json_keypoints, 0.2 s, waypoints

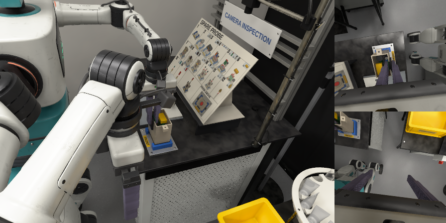R 230 -350 224, 0 0 -100, 0 -100 0, 128. L 396 -59 117, 0 0 -100, -100 2 0, 12. Base. Camera 179 -633 653, 33 70 -63, 93 -35 9
{"right": {"points": [230.2, -349.8, 343.9, 230.2, -275.5, 224.1, 230.2, -423.5, 223.8]}, "left": {"points": [396.1, -58.8, 237.0, 379.7, -58.4, 117.0, 411.9, -59.0, 117.0]}, "base": [0.0, 0.0, 0.000]}

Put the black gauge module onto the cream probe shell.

{"right": {"points": [230.0, -349.8, 343.9, 230.1, -275.6, 224.1, 230.1, -423.6, 223.8]}, "left": {"points": [396.0, -58.8, 232.1, 385.8, -58.5, 112.2, 405.9, -58.9, 112.1]}, "base": [-0.1, 0.0, 0.000]}
